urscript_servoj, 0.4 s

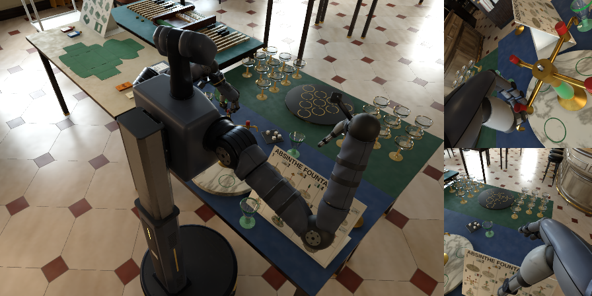R joints 1 68 58 119 107 -105 38, 328 -392 521, -1 50 -87, 100 0 0, 96, tips 15 -12 123, 21 106 124, 4 106 125, -13 107 122, -28 104 102. L joints 35 50 -35 129 75 -79 -17, 401 139 273, 6 2 -100, -27 96 1, 8, tips 15 -33 124, 24 -55 125, 6 -57 124, -10 -43 56, -22 -42 51. Torso joints 777. Base. Camera -445 -698 1193, 50 52 -70, 73 -68 2
servoj([0.0087, 1.1899, 1.0172, 2.0809, 1.8638, -1.8410, 0.6582]) # right
rq_move(0) # right
set_thumb([0.015, -0.012, 0.123]) # right
set_index([0.021, 0.106, 0.124]) # right
set_middle([0.004, 0.106, 0.125]) # right
set_ring([-0.013, 0.107, 0.122]) # right
set_little([-0.028, 0.104, 0.102]) # right
servoj([0.6083, 0.8706, -0.6062, 2.2560, 1.3093, -1.3757, -0.2909]) # left
rq_move(233) # left
set_thumb([0.015, -0.033, 0.124]) # left
set_index([0.024, -0.055, 0.125]) # left
set_middle([0.006, -0.057, 0.124]) # left
set_ring([-0.010, -0.043, 0.056]) # left
set_little([-0.022, -0.042, 0.051]) # left
set_torso([0.777])
set_base([0.000, 0.000, 0.0000])

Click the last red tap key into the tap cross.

servoj([0.0098, 1.1919, 1.0189, 2.0808, 1.8663, -1.8423, 0.6603]) # right
servoj([0.6321, 0.8681, -0.6027, 2.2599, 1.3302, -1.4003, -0.2741]) # left
rq_move(255) # left
set_thumb([0.015, -0.054, 0.117]) # left
set_index([0.023, -0.049, 0.123]) # left
set_middle([0.006, -0.044, 0.118]) # left
set_little([-0.021, -0.042, 0.051]) # left
set_base([0.000, 0.000, -0.0006])
